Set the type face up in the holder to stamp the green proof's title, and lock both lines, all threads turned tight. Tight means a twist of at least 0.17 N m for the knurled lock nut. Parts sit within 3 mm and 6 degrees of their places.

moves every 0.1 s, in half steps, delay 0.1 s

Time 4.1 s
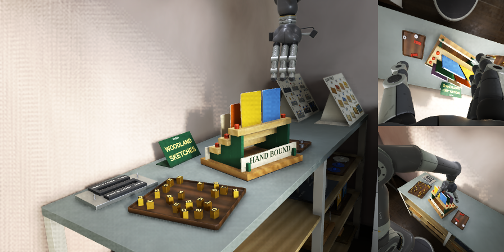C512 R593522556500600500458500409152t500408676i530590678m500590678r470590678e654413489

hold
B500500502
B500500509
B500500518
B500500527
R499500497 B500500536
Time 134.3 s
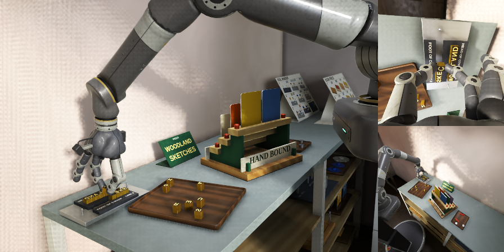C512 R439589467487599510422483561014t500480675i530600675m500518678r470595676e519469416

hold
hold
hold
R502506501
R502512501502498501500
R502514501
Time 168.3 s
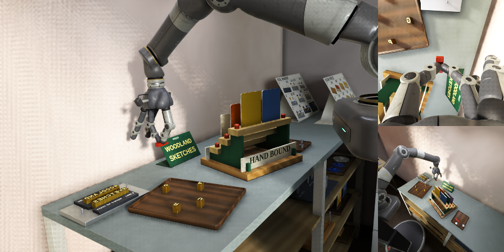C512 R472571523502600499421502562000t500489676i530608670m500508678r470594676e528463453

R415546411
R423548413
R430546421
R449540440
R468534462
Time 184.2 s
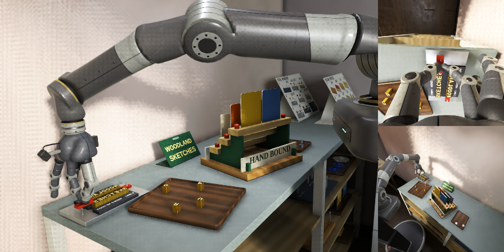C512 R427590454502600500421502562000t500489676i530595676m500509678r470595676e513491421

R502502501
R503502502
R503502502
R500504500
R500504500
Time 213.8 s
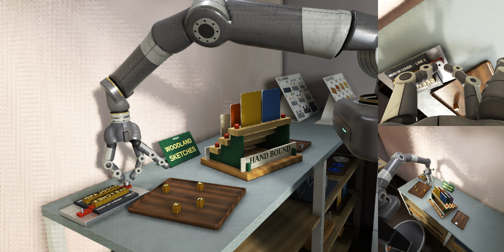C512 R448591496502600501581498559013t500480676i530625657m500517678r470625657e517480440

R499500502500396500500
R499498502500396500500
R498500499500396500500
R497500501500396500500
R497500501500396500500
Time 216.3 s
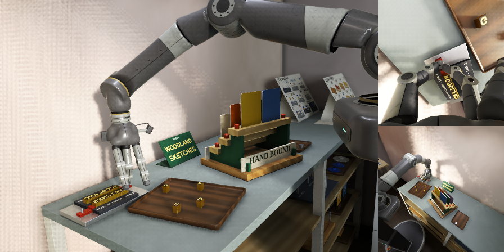C512 R448592495500600498542498409004t500484676i530625657m500511678r470625657e531476470

R498502499500572500500t500505500m500501500
R498504499500590500500t500505500m500501499
R498504499500602500500t500503499i500499501m500494498r500499501
R498504499500606500500t500506497i500494505m500487495r500496503e487494472
R498504499498606499500t500508496i500493506m500482493r500492507
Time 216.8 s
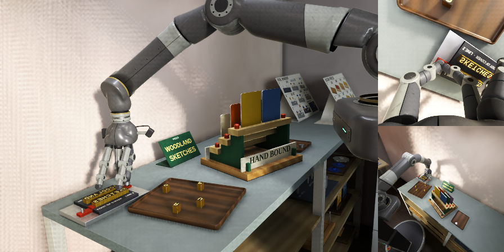C512 R447592495499600499463498407000t500488676i530624657m500511679r470624657e528474465

R497506501498606499500t500509495i500492506
R499506502500608500500i500492506r500492506
R499504502500608500500i500492506r500492506
R500504500500606500500i500492505r500492506
R502504501500608500500i500492505r500492505
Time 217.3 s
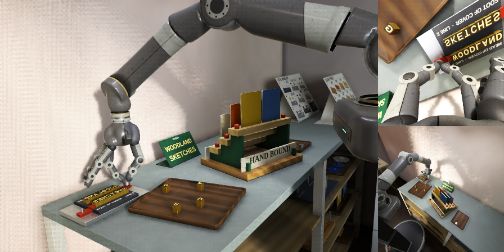C512 R446592495498600499404498473000t500486676i530613666m500509678r470614666e526474460

R502504501500608500500i500492505
R502504501500606500500i500492505r500497502
R503504499500606500500i500492505r500495503
R503506499500608500500
R503506499500608500500i500496502r500497501
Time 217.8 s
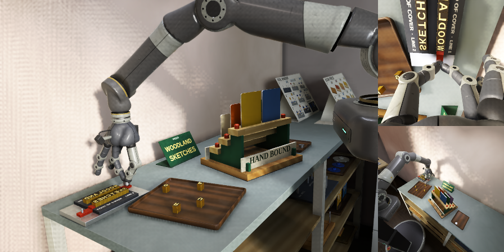C512 R447592496498600501427498568000t500486676i530601673m500509678r470606671e522474452

R501506498500606500500r500498501
R501506498500606500500r500498501
R501506498500608500500i500499500r500496502
R501506498501608498500
R501506498500606500500i500498501
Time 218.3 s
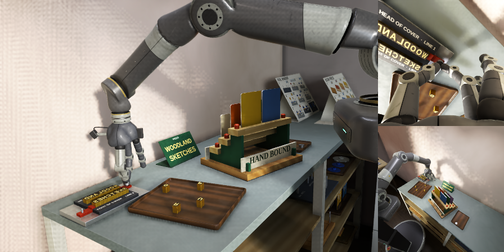C512 R448592496500600502520498598000t500486676i530597676m500509678r470600674e519477444

R499506497500606500500
R499506497500608500500r500498501
R499506497500608500500
R499506497500606500500i500499500
R499506497500596500500t500508497i500503498m500487494r500502498
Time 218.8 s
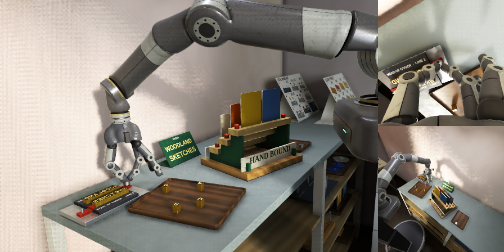C512 R448592495502600501597498525000t500486676i530595676m500509678r470597676e516483437

R498506499500578500500t500503498i500515492m500496497r500514492
R497504501500550500500t500497500i500524485m500505499r500521487
R494500501500522500500t500495500i500521486m500507500r500520486
Rt500493500i500515488m500508500r500515489
Rt500494501i500510492m500505501r500510492
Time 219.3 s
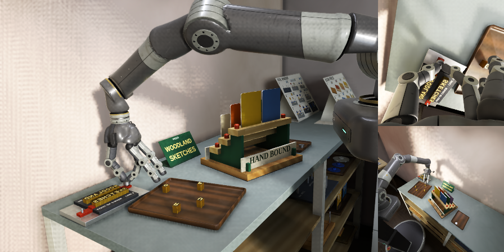C512 R448592495502600500597498476004t500485675i530615665m500513678r470615665e515486435

R500498500t500498500m500502500
hold
hold
R502500501500484500500
R504498501500456500500e500494500
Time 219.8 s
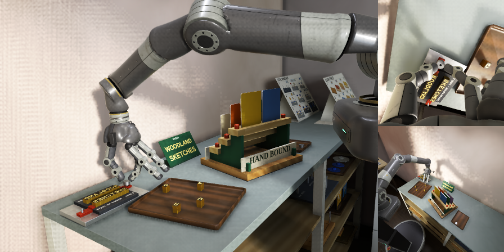C512 R447592495502600500597498477013t500481676i530625656m500517678r470623658e515486435

R503498502500428500500
R502498501500408500500
R501498503500398500500
R499500504500394500500
R499500502500394500500
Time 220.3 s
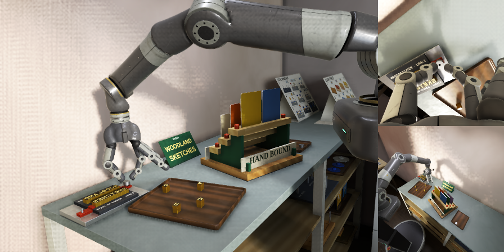C512 R448592496502600501584498554013t500481676i530625656m500517678r470623658e517481439

R499500502500394500500
R497498501500394500500
R497498501500394500500
R497500501500394500500
R497500501500394500500
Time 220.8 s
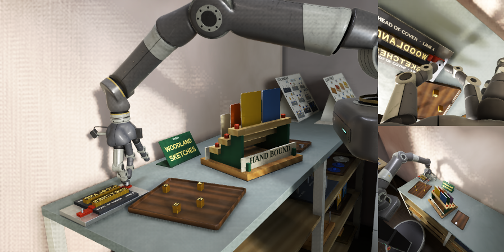C512 R447592496500600503507497600013t500481676i530625656m500517678r470623658e519477444

R498500499500394500500
R498498499500394500500
R498498499500394500500
R499500497498396499500
R499500497498396499500
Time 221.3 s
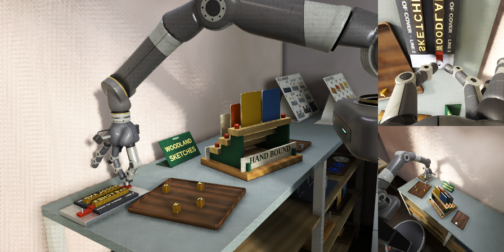C512 R447591496498600502418497557013t500481676i530625656m500517678r470623658e523473452

R499500497500394500500
R499500497500394500500
R501500498500394500500
R501500498500396500500
R504500498500398500500
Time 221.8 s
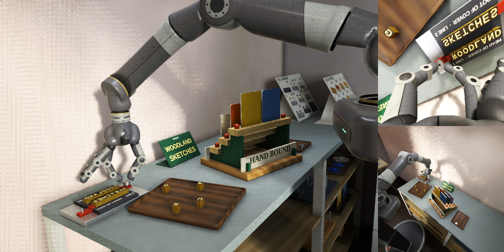C512 R447592495498600499413498450013t500481676i530625656m500517678r470623658e527474462

R502500497500400500500
R501502498500400500500
R503502499500400500500
R503504499500400500500
R504504501500404500500t500504500m500495500
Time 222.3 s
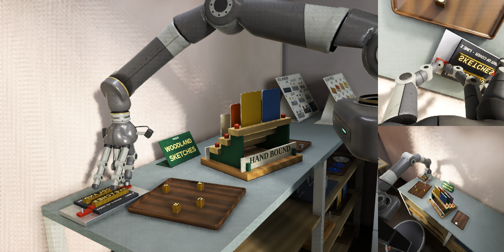C512 R447592494499600498483498402013t500481676i530625656m500517678r470623658e529475467

R502502501500420500500
R502502501500444500500t500504500m500495500
Rt500504500m500495500
R499502497500508500500t500504500m500495500
R499502497500538500500t500505500m500495500
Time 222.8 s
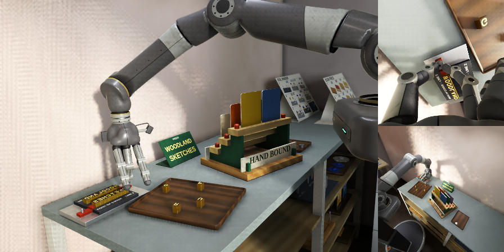C512 R448592495501600498543498410004t500484676i530625656m500512678r470623658e530476470

R498502499500564500500t500505500m500499500
R498504499498586499500t500505500
R498504499498600499500t500502499i500499501m500495498r500501499
R498504499500604500500t500505497i500494505m500489495r500498501
R497504498500604500500t500508496i500493506m500483493r500494505
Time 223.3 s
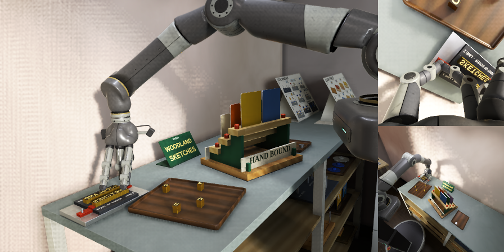C512 R447592495500600498482498402000t500488676i530625657m500511679r470623658e529475467

R497504501500602500500t500509496i500493506m500483493r500491507
R499504502500602500500i500492506r500493505
R499504502500606500500i500492506r500495504
R499504502500608500500i500492506r500498501
R501504503500608500500i500492505m500484492
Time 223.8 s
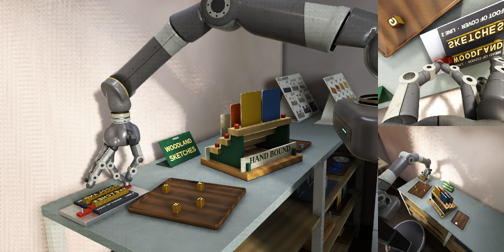C512 R447592495498600499408498461000t500487676i530614665m500510679r470608670e526474461

R501504503500608500500i500492505
R502504501500608500500i500492505r500496502
R502504501500608500500i500492505r500494503
R502504501500608500500r500494504e484508463
R502504501502608501500r500494503
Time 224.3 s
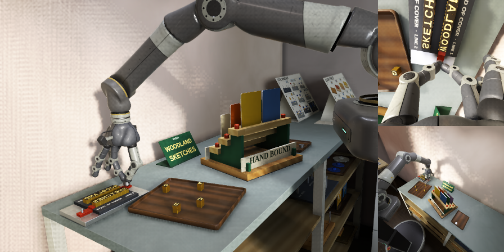C512 R447592496498600501425498566000t500487676i530601674m500510679r470604672e522475451

R503504499502608501500
R503504499500608500500
R503504499500608500500r500497501
R503504499501608498500i500500499r500496501
R503504499501608498500
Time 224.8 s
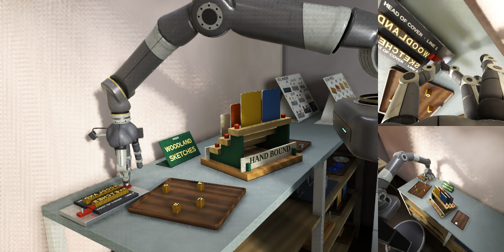C512 R448592496500600502518498598000t500487676i530599675m500510679r470598675e519478443

R503504499500608500500i500499500r500498501
R502504497500608500500i500496501
R502504497500608500500
R502506497500608500500
R501504496500606500500t500509496
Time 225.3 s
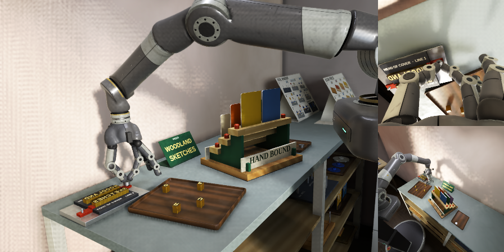C512 R448592496501600501589498545000t500487676i530595676m500510679r470595676e517482438

R499504497499590497500t500506497i500508497m500490495r500508496
R499504497499570497500t500499499i500520490m500500498r500519489
R498502499500540500500t500495500i500523486m500507499r500522486
R497498501t500494501i500518488m500508500r500519487
Rt500493501i500512491r500513491
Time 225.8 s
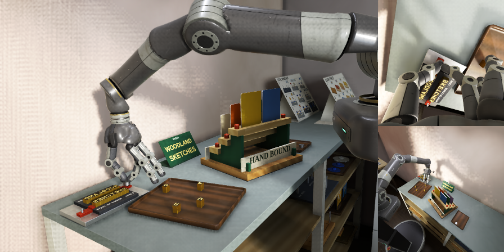C512 R448592495502600499597498474001t500487675i530611668m500511677r470610668e515486435

Ri500508493m500503501r500508494
Rt500498500r500505496
Ri500504497r500502498
R500500500500496500500i500503497
R500498500500472500500i500504496
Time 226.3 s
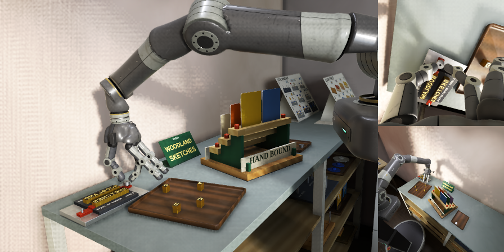C512 R448592495502600499596498474014t500480676i530621660m500517678r470624657e515486435

R502498501500444500500i500502498
R503498502500418500500i500501499
R502498504500400500500
R501498503500394500500
R499500502500392500500
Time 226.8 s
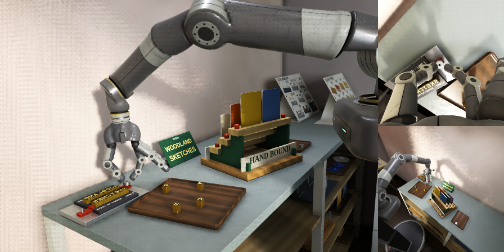C512 R448592496502600501594498533014t500480676i530625657m500517678r470625657e516482438

R498498503500392500500
R497500501500392500500
R497500501500392500500
R497500501500392500500
R497498501500392500500
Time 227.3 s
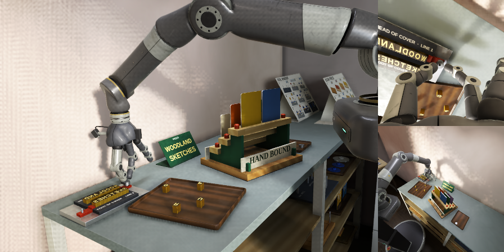C512 R447592496500600503507497600014t500480676i530625657m500517678r470625657e520476446

R498500499500392500500
R498500499500392500500
R498498499500392500500
R499498497500392500500
R499500497500392500500
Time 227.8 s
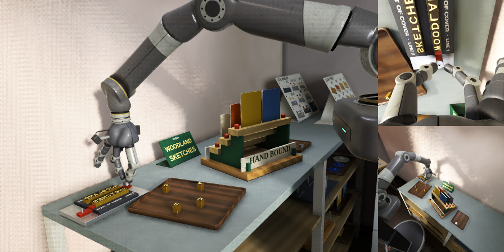C512 R447592496498600502423497564014t500480676i530625657m500517678r470625657e523474452

R499500497500394500500
R499500497498396499500
R501500498498396499500
R501500498500396500500
R501500498500398500500
